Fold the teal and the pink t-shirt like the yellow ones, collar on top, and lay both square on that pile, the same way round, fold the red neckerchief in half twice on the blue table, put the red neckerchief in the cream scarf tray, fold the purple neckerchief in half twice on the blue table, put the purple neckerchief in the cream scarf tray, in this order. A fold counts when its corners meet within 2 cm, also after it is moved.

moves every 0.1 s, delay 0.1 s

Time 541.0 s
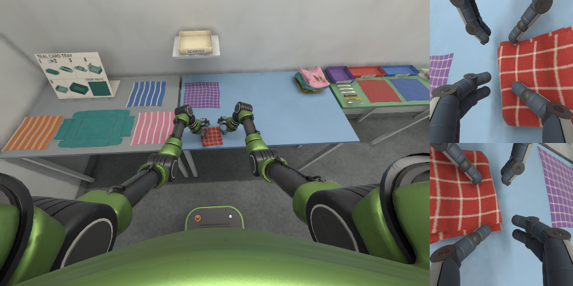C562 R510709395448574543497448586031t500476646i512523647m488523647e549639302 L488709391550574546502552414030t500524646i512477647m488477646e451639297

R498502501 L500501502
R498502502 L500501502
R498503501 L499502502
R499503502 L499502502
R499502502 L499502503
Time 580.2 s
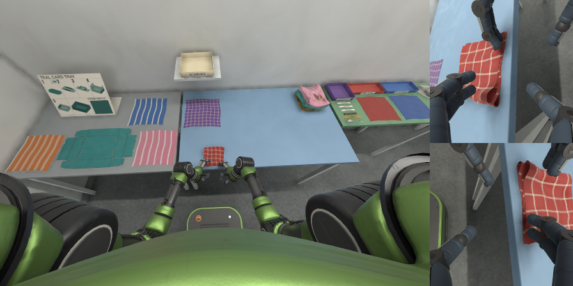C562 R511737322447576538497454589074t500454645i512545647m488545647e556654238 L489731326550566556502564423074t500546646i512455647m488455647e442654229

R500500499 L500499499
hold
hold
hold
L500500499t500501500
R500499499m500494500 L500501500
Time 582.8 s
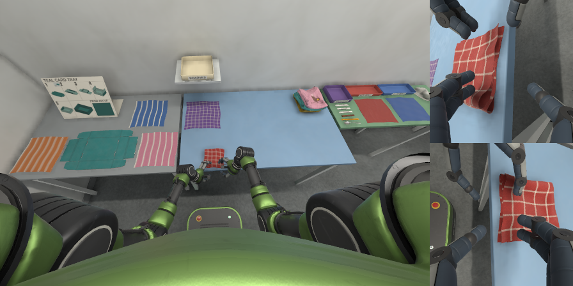C562 R510733333446579528493463593043t500470645i512531646m488529646e554656252 L489743332550565557502565424076t500547646i512454647m488454647e442656239

R500500511t500505500i500495500m500495500 L500503499
R500500512502498500500t500505500i500495500m500496500 L500503499
R500500511502498500500t500504500i500495500m500496500 L500503499
R500500510t500505500i500495500m500496500 L500503499
R500500508502498500500t500504500i500495500m500496500 L500503499
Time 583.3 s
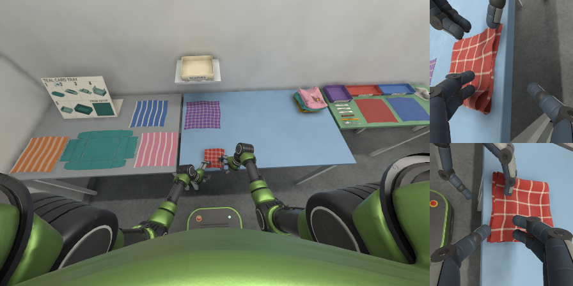C562 R510733337445579526490462592029t500477645i512523646m488523646e553656257 L490744332550565557502565424076t500547646i512454647m488454647e443656239

R500500506502499500500t500504500i500495500m500496500 L500503499
R500500505502499500500t500503499i500498499 L500503499
R500501504t500509497i500493498m500493498 L500503499
R500502503t500502500i500498500m500499500
R500503502t500507498i500494499m500495499 L500502499
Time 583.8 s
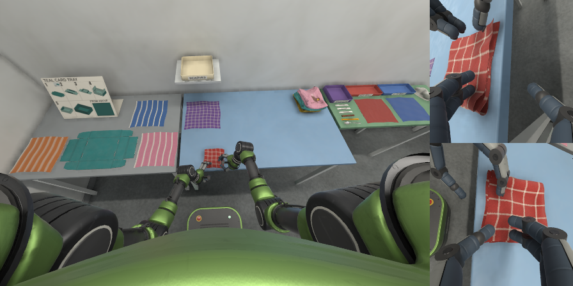C562 R510733340445579527488460591017t500483645i512517646m488517646e552656260 L490746332550565557502565424076t500547646i512454647m488454647e443656240

R500504501t500496502i500502501m500502501 L500502499
R500504500i500502501 L500502499
R500504500 L500502499
R500504500
Lm500501500
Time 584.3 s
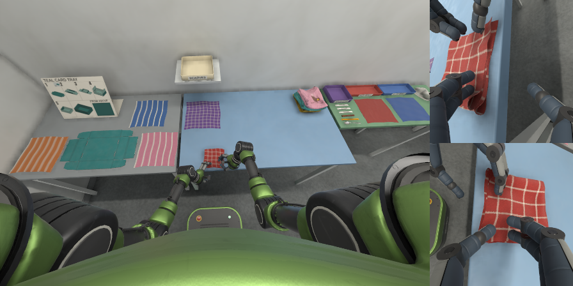C562 R510735341444578527488460591017t500483645i512516646m488517646e552656261 L490747332550565557502565424077t500547646i512454647m488453647e443656240

R500502499 L500501500
hold
Lm500502500
hold
Lm500503500
R500499499t500498500i500502500m500502500
R500498498 L500498499m500504500
R500497496t500497500i500503500m500503500 L500497499
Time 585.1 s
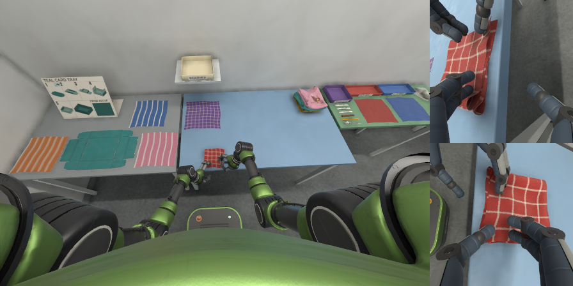C562 R510736341445579527488460591018t500482646i512517647m488517646e552656262 L489747332550565557502565424077t500547646i512454647m488452646e443656241

R499496495500501500500 L500495499
R499496493t500496500i500503500m500503500 L500493499m500504500
R499495493501502501500t500497500 L500492499
R499495493t500496500i500504500m500504500 L500491499m500499500
R499495493 L500491499
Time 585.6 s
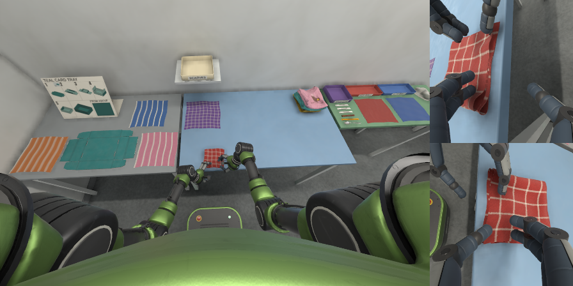C562 R510735338445578528490460591026t500477646i512521647m488521646e552656257 L489745330550565557502565424075t500547646i512454647m488456646e442656238

R499496493500502500500t500497500i500504500m500504500 L500490499
R499496492t500497500i500504500m500504500 L500490499
R499497492500502500500t500497500i500504500 L500490499m500499500
R499497493501502500500t500496500i500504500m500504500 L500491499
R499498492501502500500i500503500 L500492499
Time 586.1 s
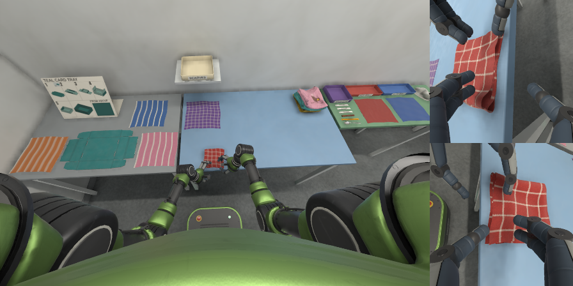C562 R510733337445578530491459591036t500473646i512526647m488526646e553656255 L489742331550565557502565424076t500547646i512454647m488454646e442656238

R499499493502502500500t500495500i500505500m500505500 L500493499
R498499493502502500500i500503500 L500493499
R498501493503503500500t500494500i500505500m500506500
R498501493503503500500t500497500m500503500
R498502493503503500500t500494500i500506500m500506500
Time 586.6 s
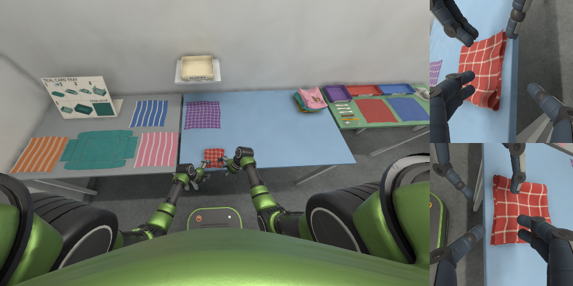C562 R509733335446578533494457590047t500467646i512531647m488532647e554656251 L489739331550565557502565424076t500547646i512454647m488454647e442656237

R498502493504502501500t500497500i500504500m500503500
R498503493504502501500t500494500i500506500m500506500
R498503495505502501500t500497500i500504500m500504500
R498503497505502500500t500494500i500506500m500506500
R499503497506501500500t500497500i500504500m500504500
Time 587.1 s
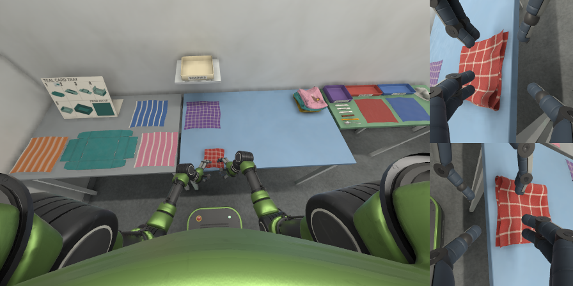C562 R508734333447575538497453588060t500461646i512538647m488538647e555656246 L489739331550565557502565424076t500547646i512454647m488454647e442656237

R499504498506501500500t500495500i500505500m500505500
R499504498506500500500i500504500m500504500
R499505499506500500500t500496500i500504500m500504500
R500506498506500500500t500496500i500504500m500504500
R500506498506500500500t500496500
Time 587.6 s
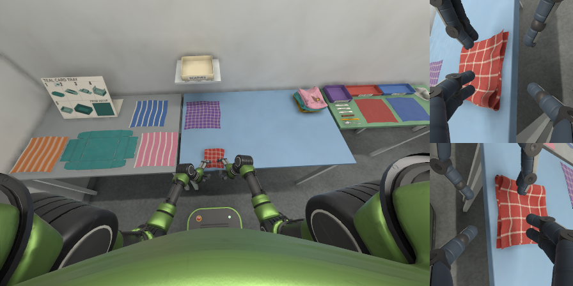C562 R508736332447572545498446584072t500455646i512544647m488544647e556656243 L489739331550565557502565424076t500547646i512454647m488454647e442656237

R500506499505500500500t500496500i500504500m500504500
R500506499505500500500
R500506499505500500500t500497500i500503500m500503500
R500506499505500500500
R500505499504500500500
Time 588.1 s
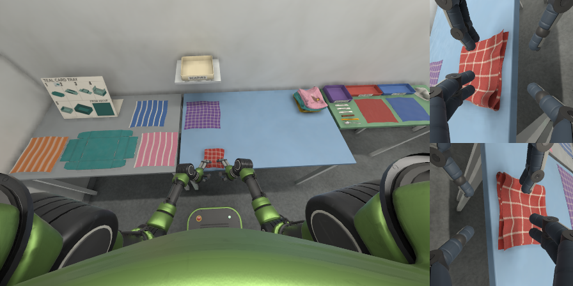C561 R508738332447569550498441581081t500450646i512549647m488548647e556656241 L489739331550565557502565424076t500547646i512454647m488454647e442656237

R500504499503500500500
hold
hold
R500499499
hold
